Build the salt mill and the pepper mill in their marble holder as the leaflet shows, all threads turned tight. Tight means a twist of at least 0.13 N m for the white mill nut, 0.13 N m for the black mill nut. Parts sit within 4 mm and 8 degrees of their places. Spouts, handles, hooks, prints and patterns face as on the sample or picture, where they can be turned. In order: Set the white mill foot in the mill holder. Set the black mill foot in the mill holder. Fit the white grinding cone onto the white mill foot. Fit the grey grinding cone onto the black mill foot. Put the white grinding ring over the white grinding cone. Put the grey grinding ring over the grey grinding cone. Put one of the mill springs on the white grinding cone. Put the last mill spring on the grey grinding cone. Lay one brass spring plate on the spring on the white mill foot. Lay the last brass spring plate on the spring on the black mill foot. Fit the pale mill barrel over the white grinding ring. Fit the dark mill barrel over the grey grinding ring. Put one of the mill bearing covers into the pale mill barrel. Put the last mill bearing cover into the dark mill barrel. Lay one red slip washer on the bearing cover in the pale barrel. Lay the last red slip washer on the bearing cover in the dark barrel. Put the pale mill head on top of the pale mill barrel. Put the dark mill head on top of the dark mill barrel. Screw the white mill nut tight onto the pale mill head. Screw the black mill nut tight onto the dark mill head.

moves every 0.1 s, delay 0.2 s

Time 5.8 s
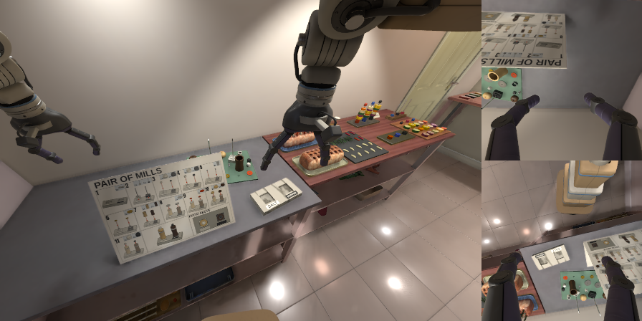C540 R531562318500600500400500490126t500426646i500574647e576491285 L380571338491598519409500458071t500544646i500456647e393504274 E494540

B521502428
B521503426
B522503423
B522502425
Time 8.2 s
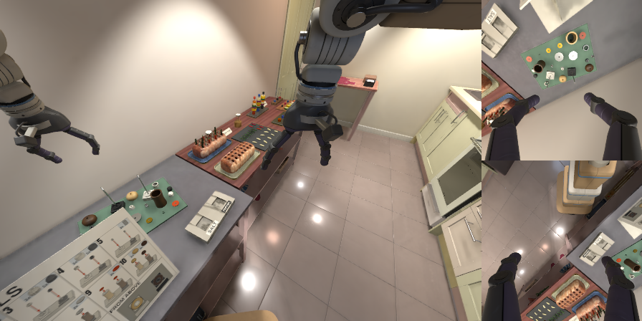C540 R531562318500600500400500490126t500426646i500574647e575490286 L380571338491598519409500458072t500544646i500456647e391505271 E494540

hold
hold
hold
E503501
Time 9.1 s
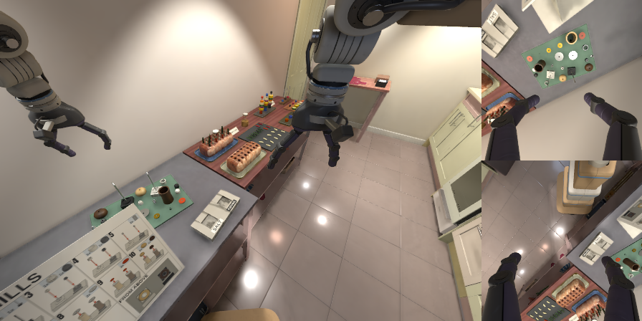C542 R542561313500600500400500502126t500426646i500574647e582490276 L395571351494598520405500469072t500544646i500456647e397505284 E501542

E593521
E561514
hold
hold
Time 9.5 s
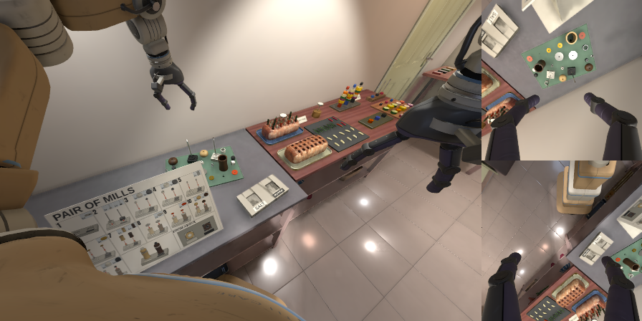C548 R575559288500600500410500544126t500426646i500574647e595488237 L458568384503598521401500512072t500544646i500456647e431503322 E526547

hold
hold
hold
hold
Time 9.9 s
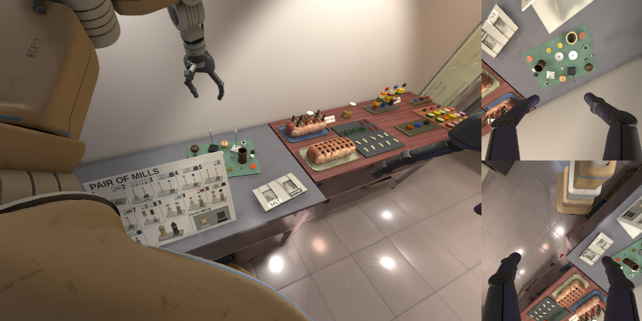C549 R579559283500600500414500550126t500426646i500574647e596487231 L469568387504598520402500519072t500544646i500456647e438503327 E530548

L498503500501501500500
L496510502
L494519503502502499500e490508504
L492526505503504499500
L490535506504505499500t500491499i500513499
L489540508505505499500t500495500i500505500
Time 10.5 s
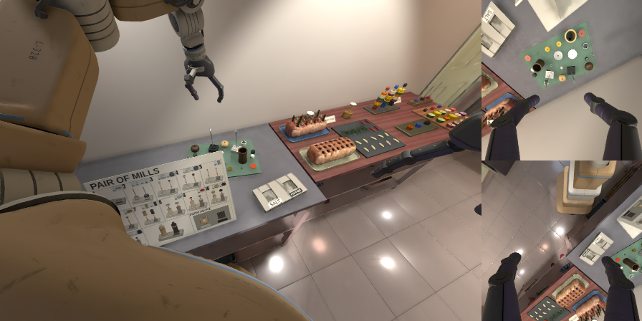C549 R579559283500600500414500550126t500426646i500574647e596487231 L467572389505597522402500521072t500544646i500456647e435504328 E530548

L489544509506506498500t500495500i500504500
L490543509506507498500t500491499i500512498
L489543508505506498500t500499500i500500501
L489541508505506498500i500498500
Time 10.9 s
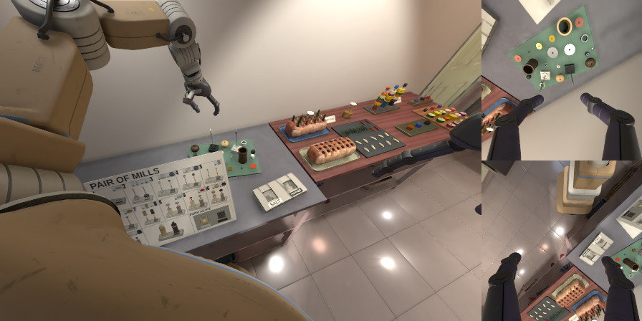C549 R579558283500600500414500550126t500426646i500574647e596487231 L462593394509595528405500530058t500538646i500463646e423517331 E530548

L490535507505505498500
L492527506504504499500
L495518503i500499500
L497511501501501499500
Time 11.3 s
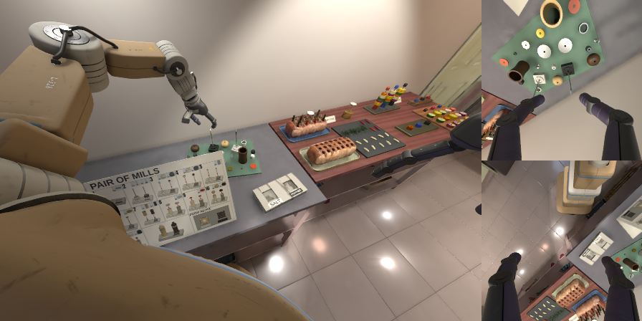C549 R579558283500600500414500550126t500426646i500574647e596487230 L459608397513593533407500537056t500537646i500464646e419525332 E530548

hold
L500499499
hold
L500498498
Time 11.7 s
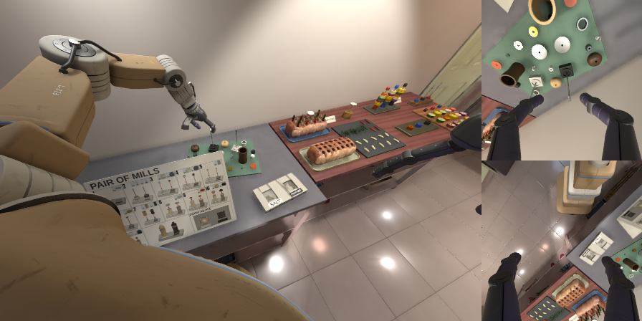C549 R579558283500600500414500550126t500426646i500574647e596487230 L457614399515593535408500539058t500537646i500463646e418528332 E530548

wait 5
B502498500
B508493501
L502498499 B516486502
B524479504
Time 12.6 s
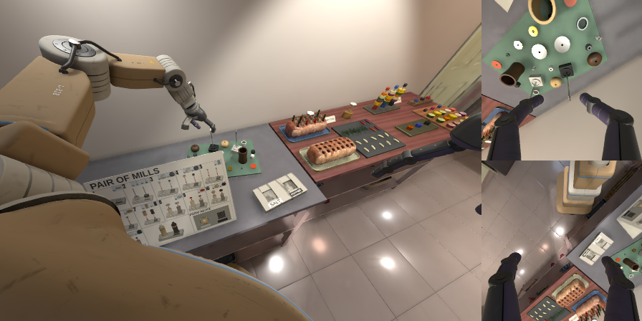C549 R579558283500600500414500550126t500426646i500574647e597487231 L457614399515593535408501539058t500537646i500463646e418528332 E530548

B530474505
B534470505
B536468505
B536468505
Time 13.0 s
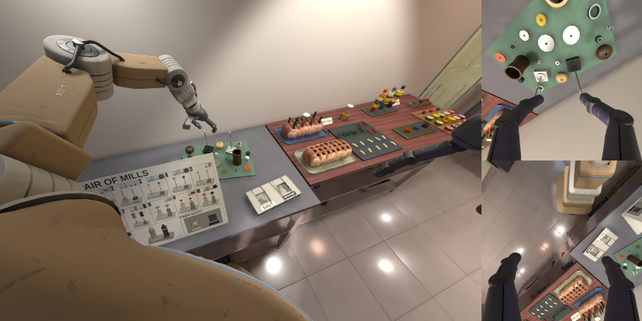C549 R580559283500600500414500550126t500426646i500574647e599488232 L458614400515593534408500539058t500537646i500463646e422528333 E530548

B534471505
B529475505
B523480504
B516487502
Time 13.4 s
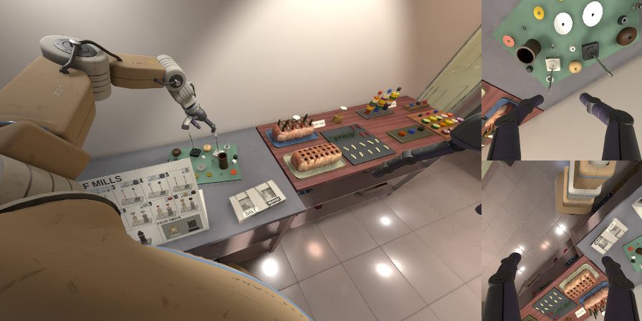C549 R579559283500600500414500550126t500426646i500574647e595487231 L457614400515593535408500539058t500537646i500463646e418528332 E530548

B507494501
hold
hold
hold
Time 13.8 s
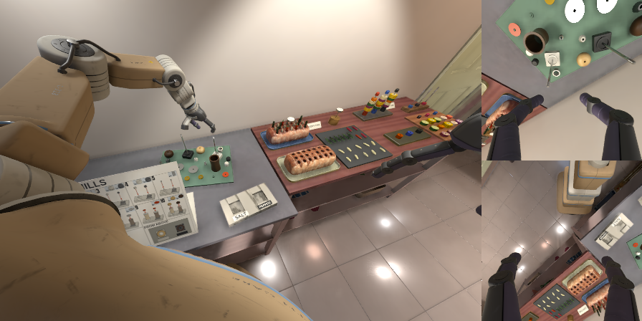C549 R578559282500600500414500550126t500426646i500574647e595487230 L456614399515593535408500539058t500537646i500463646e416528331 E530548

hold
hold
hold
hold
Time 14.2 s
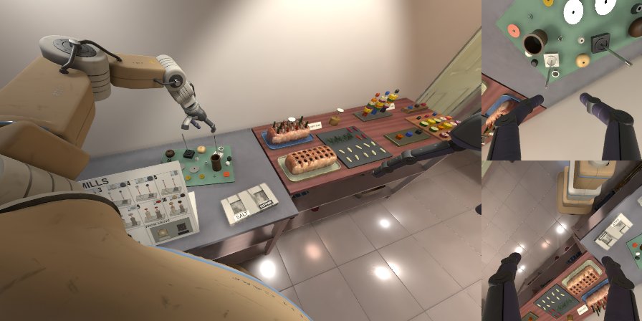C549 R579558283500600500414500550126t500426646i500574647e596487231 L457614400515593534408500539058t500537646i500463646e419528332 E530548

hold
L503503496
L507509493
L509516492e505516503
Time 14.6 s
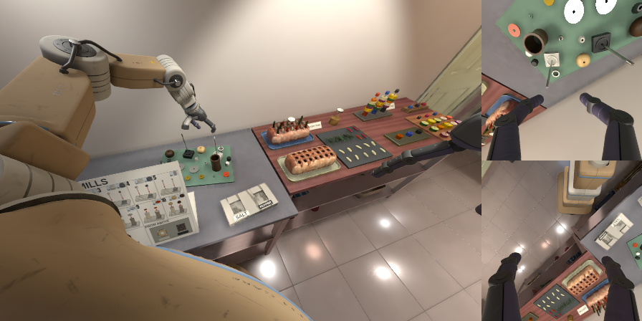C549 R579558283500600500414500550126t500426646i500574647e596487231 L457615399515593535408500539058t500537646i500463646e419529332 E530548

L510524491e506518503
L510535491
L512541493
L510544499
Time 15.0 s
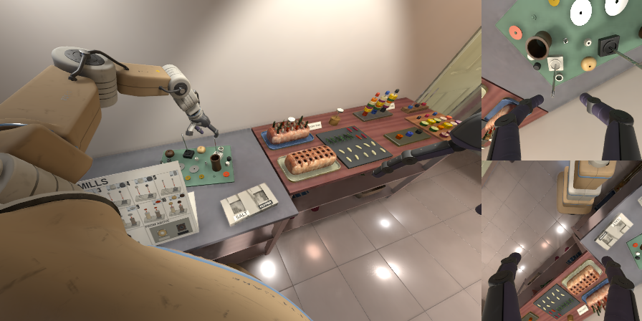C549 R579558283500600500414500550126t500426646i500574647e596487230 L460622397515593534408500539058t500537646i500463646e419533333 E530548

L507544503
L505537504
L504529504
L502518503
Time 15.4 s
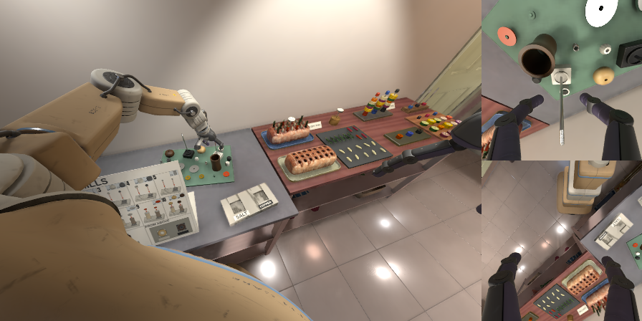C549 R579558283500600500414500550126t500426646i500574647e596487230 L465644397515593534408500539058t500537646i500463646e430548334 E530548

L501510500
L501504499
hold
hold
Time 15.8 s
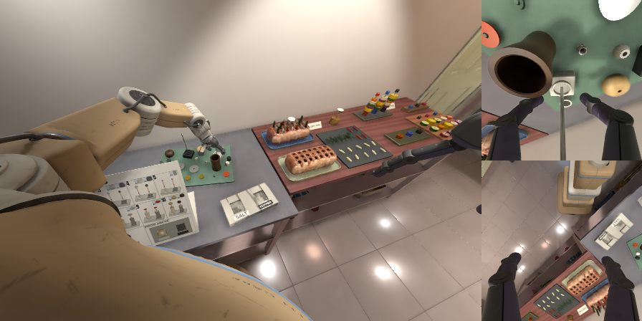C549 R579558283500600500414500550126t500426646i500574647e596487230 L466652399515593534408500539058t500537646i500463646e434554333 E530548

hold
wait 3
L499501498
L498504498500499501500
L499509498
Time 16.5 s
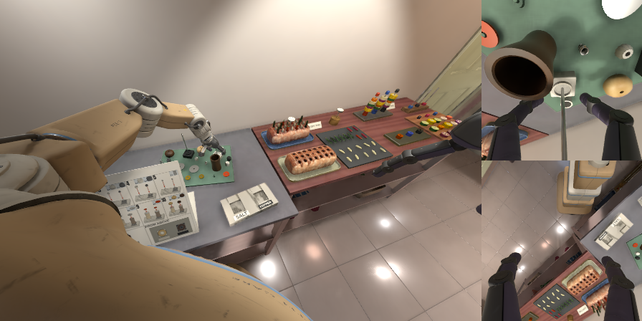C549 R579558283500600500414500550126t500426646i500574647e596487230 L465652399515593535408500539058t500537646i500463646e434554333 E530548

L500511498
L500510498
L500505498t500495500i500505500
L500502497
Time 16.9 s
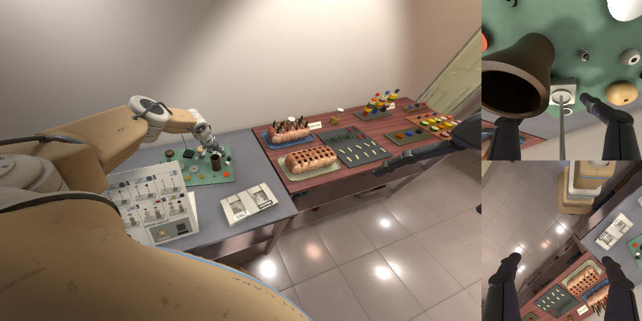C549 R579558283500600500414500550126t500426646i500574647e596487230 L465657399514593534407500538058t500537646i500463646e437558332 E530548

L499500498501499500500t500495500i500505500
L499500498t500495500i500505500
Lt500495500i500505500
L500499497t500499500i500502500
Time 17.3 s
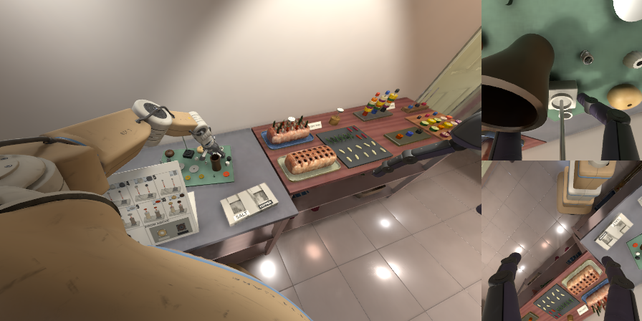C549 R579558283500600500414500550126t500426646i500574647e596487230 L465659399514593535407500537048t500532646i500467646e438560332 E530548

Lt500492498i500513497
Lt500484495i500526492
Lt500478493i500533488
Li500532489
Lt500478493i500533489
L500497497
L500492497i500532489
L500484498
L500473498
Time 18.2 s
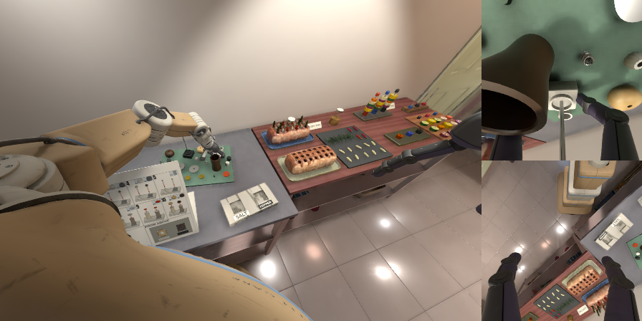C549 R579558283500600500414500550126t500426646i500574647e596487231 L465659399514593535407499537044t500530645i500470646e438559332 E530548

L501464497
L502456494e486467505
L503450490
L506449481499501500500
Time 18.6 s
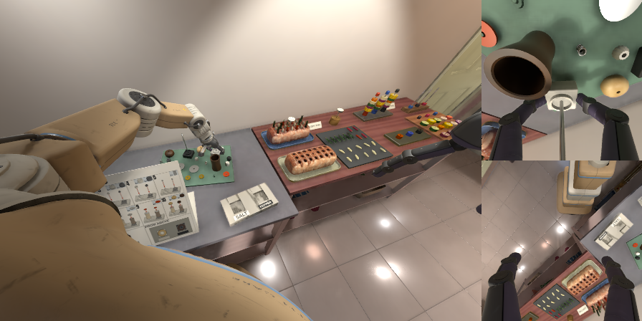C549 R579558283500600500414500550126t500426646i500574647e596487230 L465647399514593535407499537044t500530645i500470646e430548334 E530548

L510457473499503500500
L514472463499507500500
L517488454499511500500
L518502450500513500500e491497497
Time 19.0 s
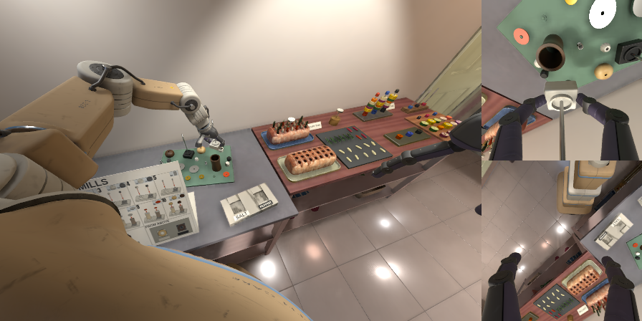C549 R579559283500600500414500550126t500426646i500574647e596487231 L468629390515592535408500540044t500530645i500470646e420536333 E530548

L519510451500514500500
L519512451499515500500
L519512450499516500500
L518512450499516500500
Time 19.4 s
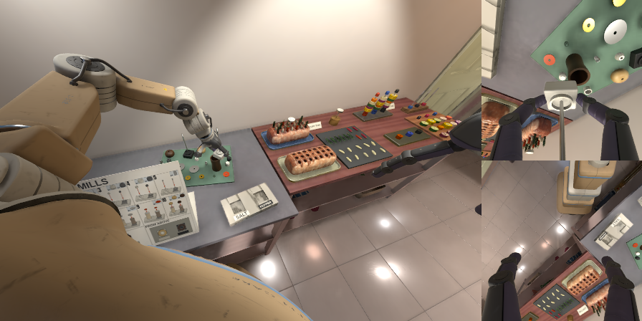C549 R579558283500600500414500550126t500426646i500574647e596487231 L475629372520592532416499555044t500530645i500470646e417536332 E530548

L518513450499516500500
L518513452500516499500e511508503
L518514452500516499500
L517517454499515500500
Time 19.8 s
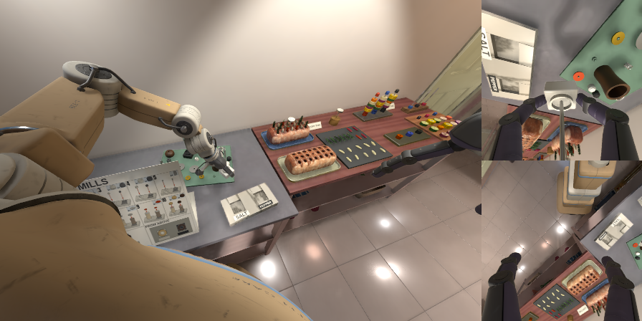C549 R579558283500600500414500550126t500426646i500574647e596487231 L484636348528593525434500575044t500530645i500470646e420540333 E530548

L516522456499514500500
L513523464500511500500
L510521474500508500500
L506516484500505500500
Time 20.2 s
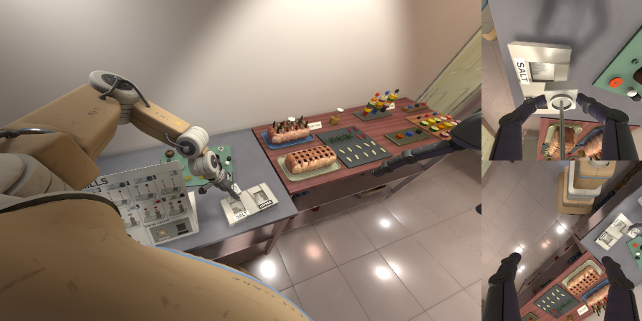C549 R579558283500600500414500550126t500426646i500574647e596487231 L491644332532593519450500587044t500530645i500470646e425545334 E530548

L503510491500503499500
L501503496
L500500498500501500500
hold
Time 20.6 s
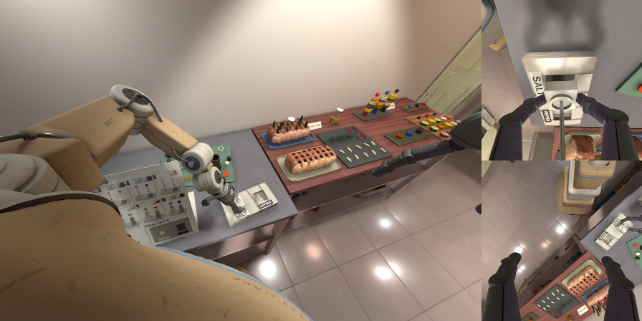C549 R579558283500600500414500550126t500426646i500574647e596487231 L494651324534593516458500591044t500530645i500470646e429552334 E530548

hold
hold
hold
hold
L499499500
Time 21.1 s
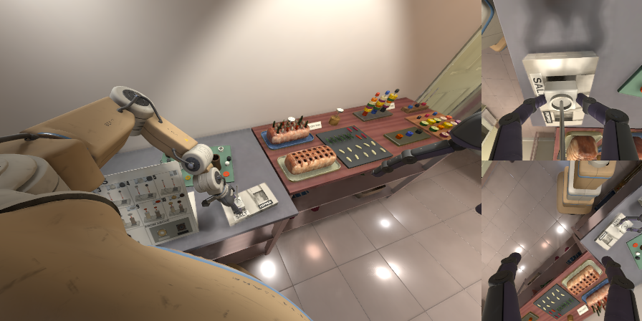C549 R579558283500600500414500550126t500426646i500574647e596487231 L494652324534593516458500591044t500530645i500470646e429552334 E530548

hold
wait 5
L501499498500502500500
L502500498500503500500
L502501499500502500500
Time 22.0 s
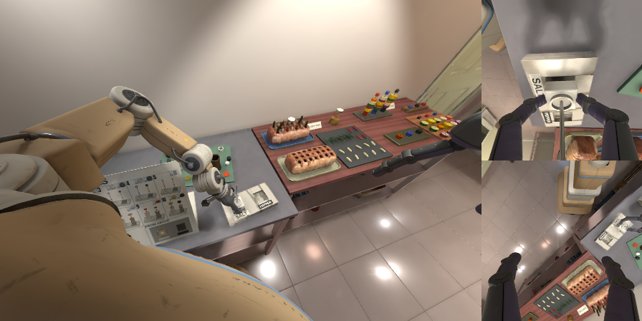C549 R579558283500600500414500550126t500426646i500574647e596487231 L493652324534593516458500591044t500530645i500470646e429552333 E530548

L501502499
L500504499
L500505499
L500504498
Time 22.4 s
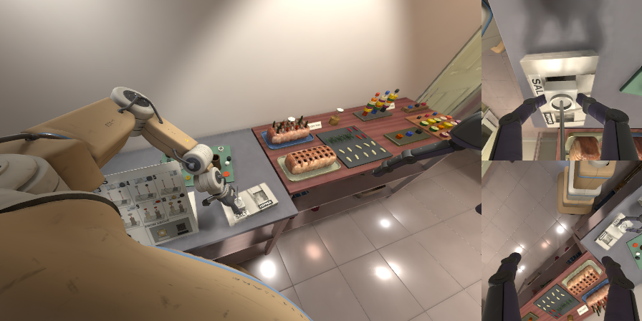C549 R579558283500600500414500550126t500426646i500574647e596487231 L494653324534593514461500592044t500530645i500470646e429553333 E530548

L500503498
L500503499
hold
hold
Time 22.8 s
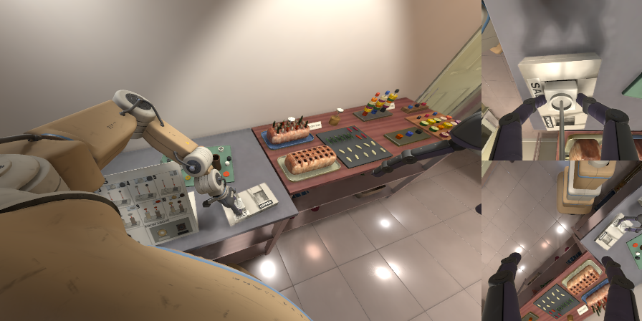C549 R579558283500600500414500550126t500426646i500574647e596487231 L494655324534593515461500592044t500530645i500470646e430555333 E530548

hold
hold
hold
hold
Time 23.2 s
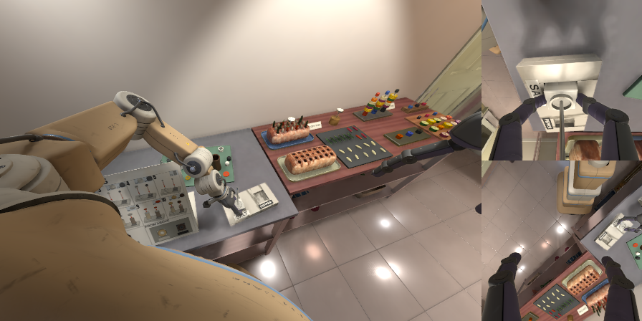C549 R579558283500600500414500550126t500426646i500574647e596487231 L494656324534593514461500592044t500530645i500470646e430555333 E530548

Lt500483495i500525492
Lt500494499i500509499
Lt500501500i500499500
L500497499t500503500i500497500
L500492499t500505500i500495500
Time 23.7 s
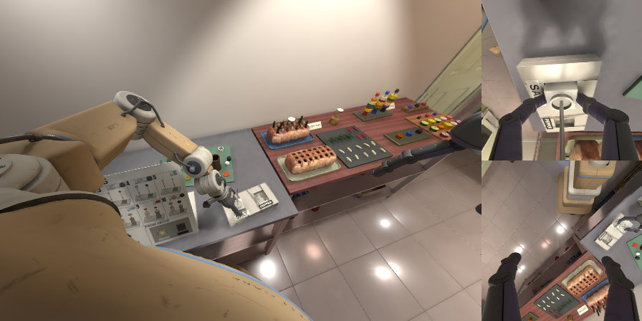C549 R579558283500600500414500550126t500426646i500574647e596487231 L494656324534593514461500592046t500531646i500469647e430555333 E530548

L499485500
L494476503i500498500
L489470506t500502500i500498500
R500499498 L484461511t500502500
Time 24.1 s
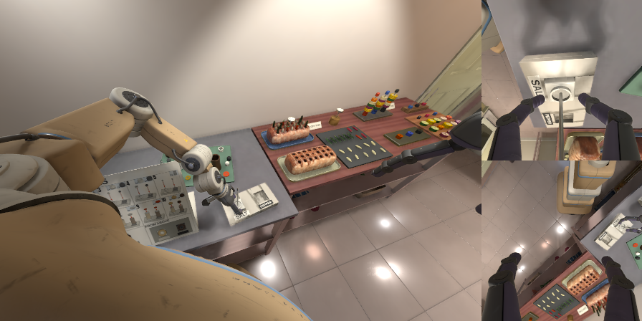C549 R579558283500600500414500550126t500426646i500574647e596487231 L493652324535593514461500592054t500535646i500464647e429553333 E530548

L481454514t500502500i500498500
L480452515
L479453515t500502500i500498500
L477452516500497501500e471470487
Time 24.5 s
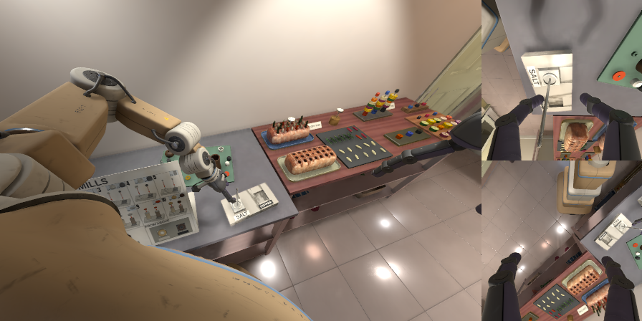C549 R579558283500600500414500550126t500426646i500574647e596487231 L485632331535593515461500592058t500538646i500463647e415539332 E530548

L477454516500494501500
L476455518500490501500i500499500
L474455520500487501500
L472458521500484501500
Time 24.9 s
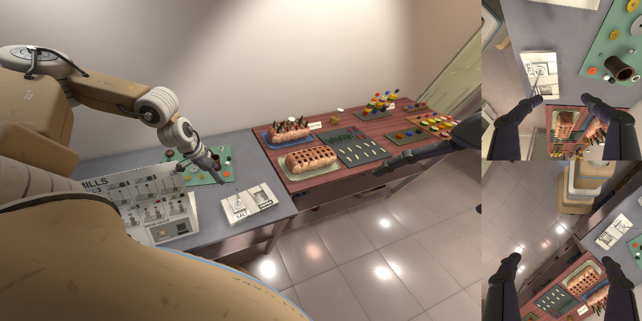C549 R579558283500600500414500550126t500426646i500574647e596487231 L477615337534593517456500590061t500539646i500462646e404530327 E530548

L470462523500483500500
L467467526500483500500
L464475529500482501500
L462490531500482501500
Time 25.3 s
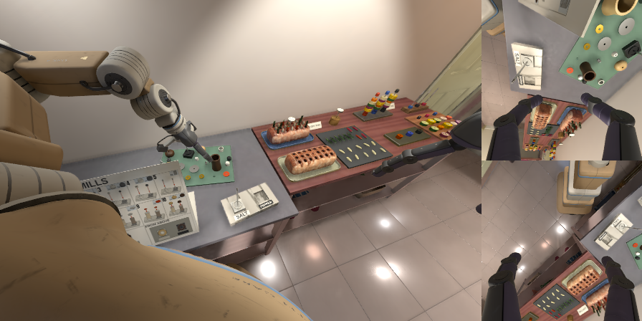C549 R579558283500600500414500550126t500426646i500574647e596487231 L462596349529592525434501575061t500539646i500461646e391526317 E530548

L460502533500481501500
L460510532501481501500e493506494
L460513531501481501500
L459514530501481501500
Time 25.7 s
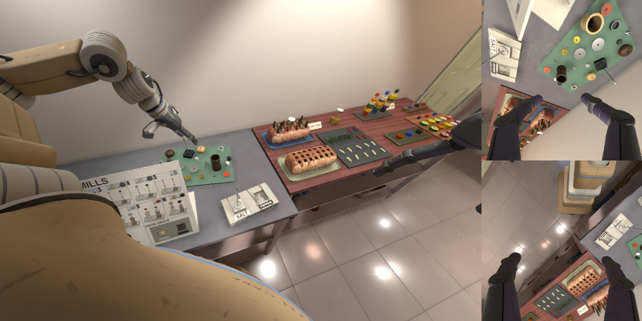C549 R579558283500600500414500550126t500426646i500574647e596487231 L447596362522593530418501558061t500539646i500461646e387529314 E530548

L458515529501481501500
L458515528501482501500
L456516527501482501500
L456516526501483501500
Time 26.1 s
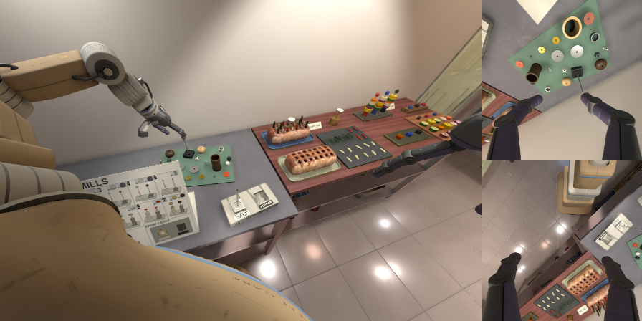C549 R579559283500600500414500550126t500426646i500574647e597487231 L427604377512593535405501530061t500539646i500461646e385532312 E530548

L457516526501485501500
L463514522501487500500
L472512517501490501500
L482509511501493501500
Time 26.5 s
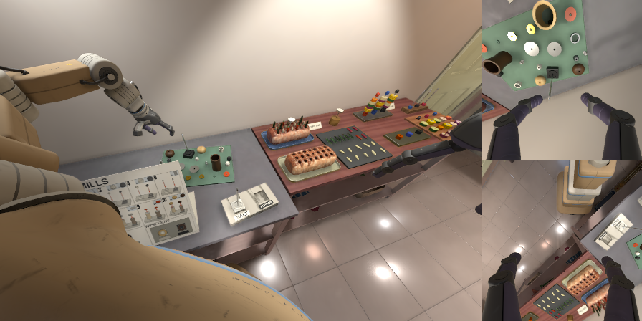C549 R580558283500600500414500550126t500426646i500574647e597487231 L411610387504593537401501511061t500539646i500461646e386534313 E530548

L490506507501496501500
hold
hold
L500498498
